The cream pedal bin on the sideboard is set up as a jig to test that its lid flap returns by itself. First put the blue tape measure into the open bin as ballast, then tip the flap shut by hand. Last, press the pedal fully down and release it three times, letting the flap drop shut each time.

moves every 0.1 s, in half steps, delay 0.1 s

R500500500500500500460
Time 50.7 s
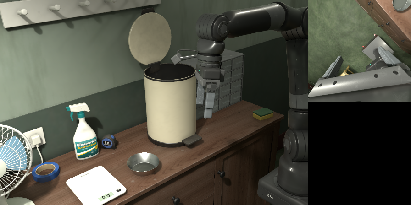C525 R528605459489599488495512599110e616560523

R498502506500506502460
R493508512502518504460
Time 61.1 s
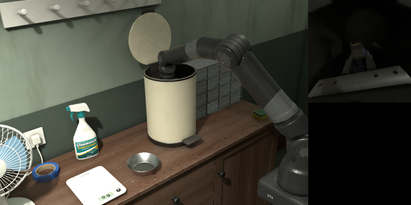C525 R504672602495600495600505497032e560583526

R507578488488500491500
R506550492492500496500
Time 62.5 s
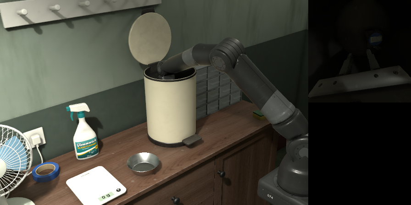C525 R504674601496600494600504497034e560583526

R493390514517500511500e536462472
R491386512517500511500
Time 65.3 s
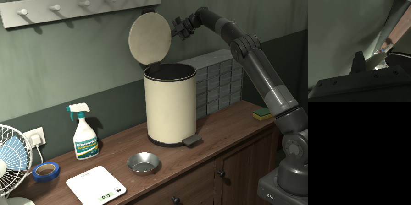C525 R504600661412547505541581458000e584590563

R519500475
R532498458
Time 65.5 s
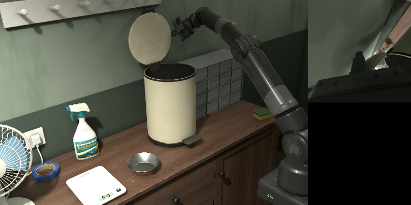C525 R505600659412547505541581458000e585587560

R539504448
R543510444
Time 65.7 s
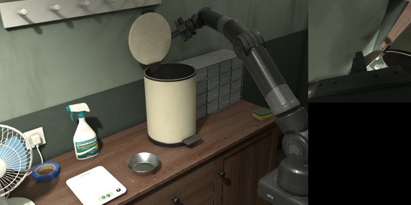C525 R508600655412546505540581458000e587581554

R541520446
R534522456
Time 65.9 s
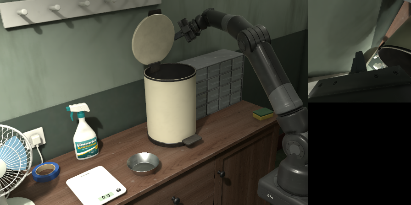C525 R512601649411546505540582458000e590576548

R524520467
R513512483
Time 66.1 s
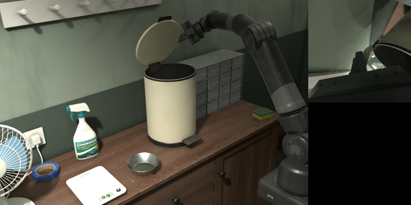C525 R515603646412546505540582458000e591574546

hold
hold
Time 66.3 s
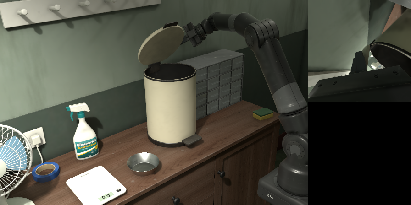C525 R516605644412546505540581458000e592573544

R500500500
hold
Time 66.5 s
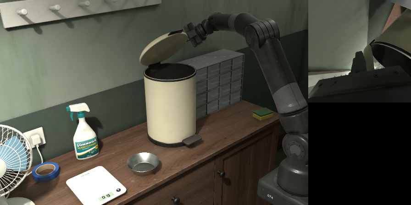C525 R517605643412547505541581458000e592573544

R508502496498502500500
R525508491492504498500
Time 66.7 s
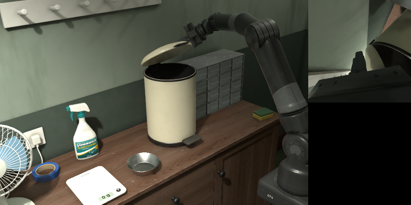C525 R517605643412547505541581458000e592573543

R547518483486506497500
R568528474480508495500
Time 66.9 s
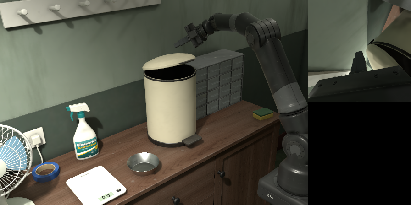C525 R518605643412547505541580456000e593572543

R582538462476512495500
R593548451470516492500
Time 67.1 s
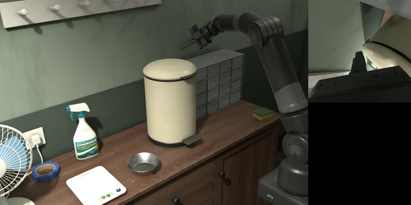C525 R525608640413549504540577450000e596570540

R597560441464520492500
R596568433459522490500
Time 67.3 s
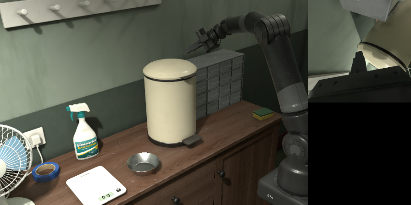C525 R534613636414551504539570441000e600567536

R584574427457524490500
R569580420457526488500
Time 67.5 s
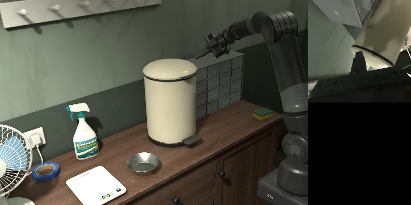C525 R546622627416555503535557426000e606563528

R551584413457528488500
R531588406457530488500
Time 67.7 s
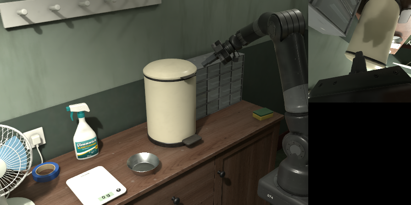C525 R551628621418557503531547417000e607562526

R513590405457532488500
R491590403459532488500
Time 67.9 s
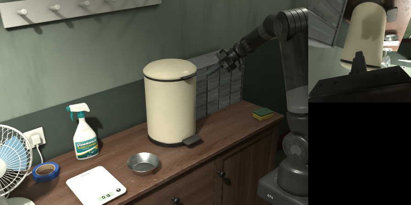C525 R555639609421562502521529407000e612559518

R475588406461532488500
R459586408465532488500
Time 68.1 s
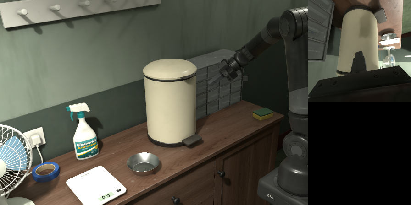C525 R554646602424564502513518403000e613558516

R451584413466532490500
R442582417468530490500
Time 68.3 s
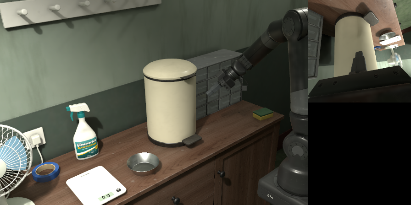C525 R549657590427569502500502400000e614558512

R440586425468532490500
R441592435468534490500
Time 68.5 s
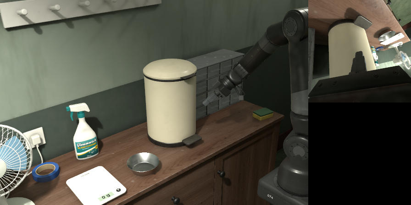C525 R545663584429570502492494401000e614558511

R448598453468536490500
R459602480468538490500
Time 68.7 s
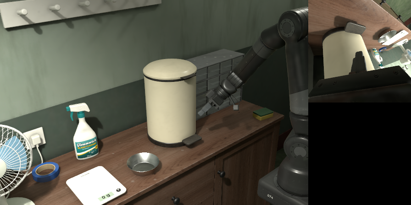C525 R539672577432573502480484403000e609558513

R472596498470534490500
R485572511478526493500
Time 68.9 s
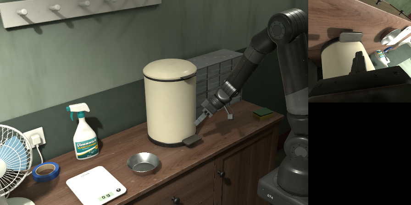C525 R534685575435576503463472411000e597562519

R495542514488516495500
R499516510
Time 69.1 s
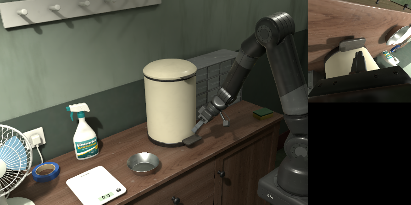C525 R533692576437578502456467417000e592564522

R500504504
hold
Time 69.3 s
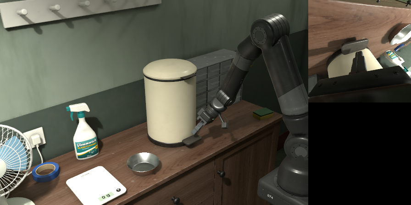C525 R533693576438578503454466418000e592565523

hold
R500512496
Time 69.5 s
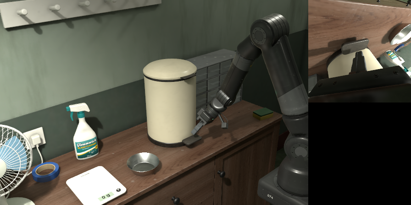C525 R533693577438578503454466418000e591565523

R502528494
R502538494
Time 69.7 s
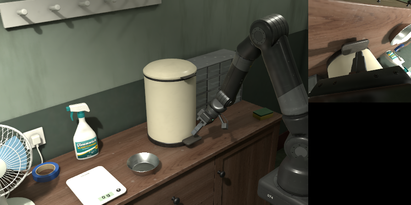C525 R533695576438578503454467418000e591565523

R502538496
R502534496
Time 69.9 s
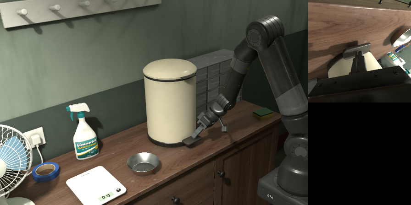C525 R533699576438578503454466418000e587567526

R502536498
R502540498
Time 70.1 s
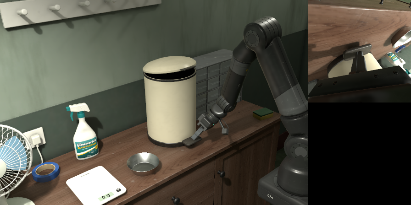C525 R533701576437577503455466418000e586568527

R502540498
R502538498
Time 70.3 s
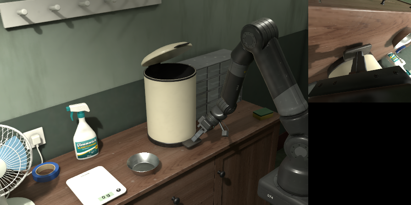C525 R533703576437577503455466418000e584570529

R502534498
hold
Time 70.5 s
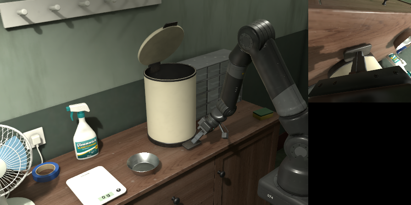C525 R533706576437577503455466418000e582571530

R502516496
hold
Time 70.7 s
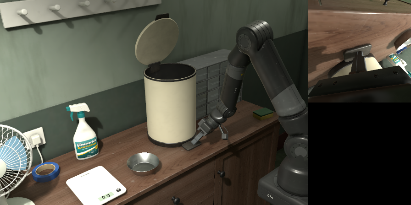C525 R533706576437577503455466418000e581571531

hold
R502504496
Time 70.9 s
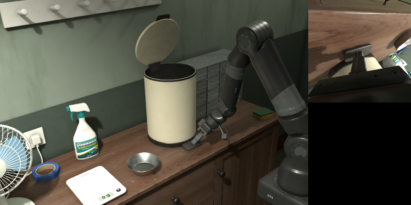C525 R533706576437577503455466418000e581571531

R502490496
R502468496
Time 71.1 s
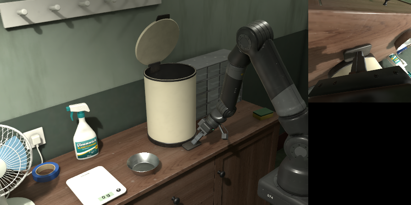C525 R533705576437578503454466418000e582571530

R500450498
R500450500
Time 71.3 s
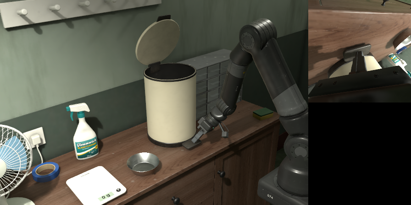C525 R533702575438578503454466418000e584570529

R500462502
R500480502
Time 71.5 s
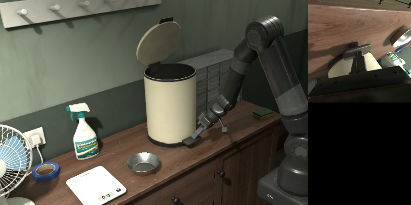C525 R533697575438578503454467418000e589566524

hold
hold
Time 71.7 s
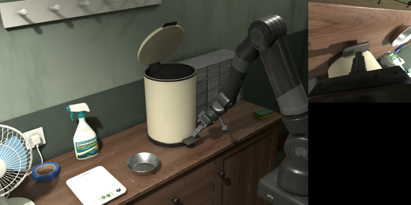C525 R533696575438578503454467418000e590566524

hold
hold
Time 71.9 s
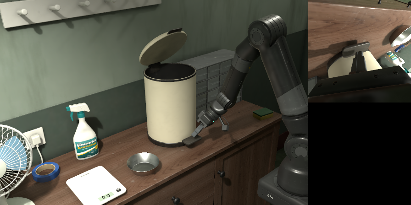C525 R533696575438578503454467418000e590566524

hold
hold
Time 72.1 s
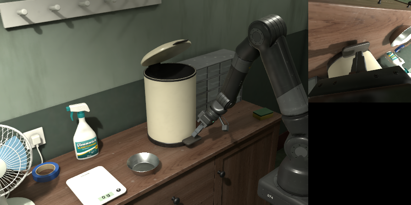C525 R533696575438578503454467418000e590566524

hold
hold
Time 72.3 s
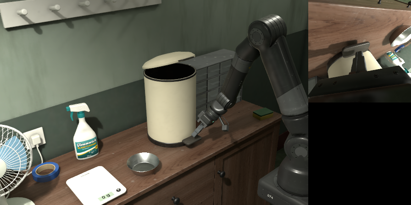C525 R533696575438578503454467418000e590566524

hold
hold
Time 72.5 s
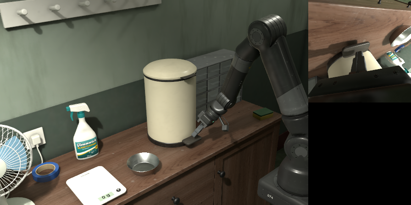C525 R533696575438578503454467418000e590566524

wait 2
R500510500
R500522500
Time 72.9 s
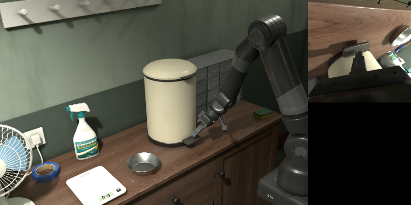C525 R533696575438578503454467418000e589566524

R500528498
R500528498
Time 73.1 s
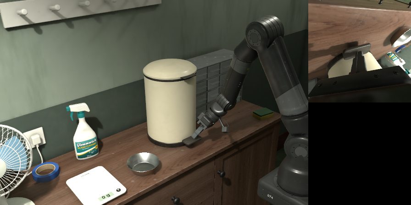C525 R533699575438578503454466418000e587567526

R500530498
R500536498
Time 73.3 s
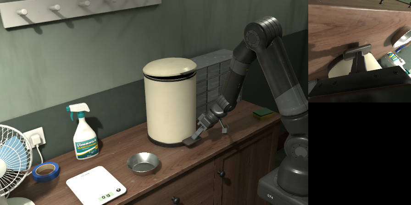C525 R533700575437578503454466418000e587567526

R500536498
R500536498
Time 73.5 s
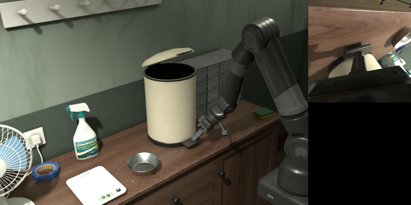C525 R533702575437577503455466418000e584569528

R500532498
R500530498
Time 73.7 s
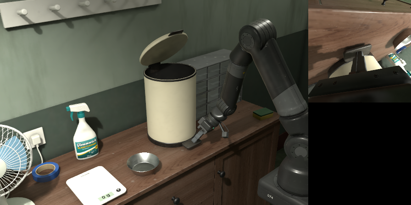C525 R533704576437577503455466418000e583570529

R500522498
hold
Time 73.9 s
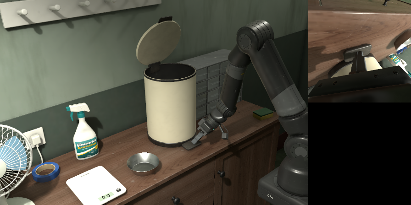C525 R533706576437578503454466418000e581571530

hold
R502500498
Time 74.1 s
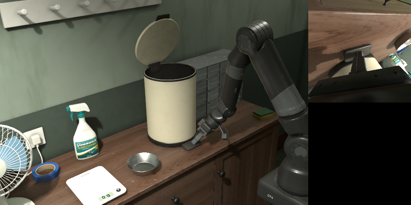C525 R533706576437578503454466418000e581571530

R502488498
R500466498
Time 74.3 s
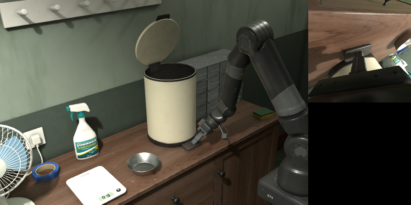C525 R533706576437578503454466418000e581571530

R500450500
R500450500
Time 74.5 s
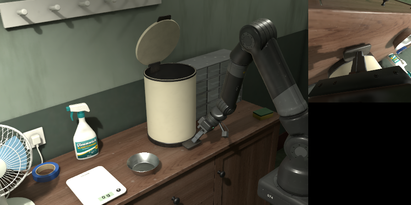C525 R533702575438578503454466418000e584569528

R500464500
R498482500
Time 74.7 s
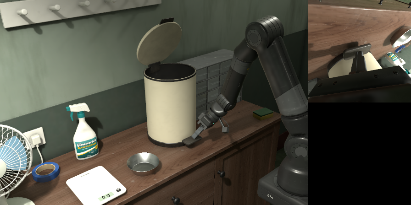C525 R533696575438578503454467418000e589566524

hold
hold
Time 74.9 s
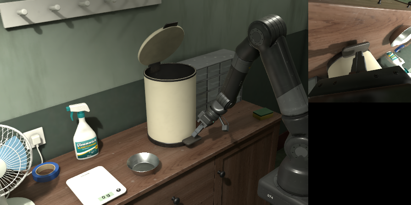C525 R533696575438578503454467418000e590566524

hold
hold
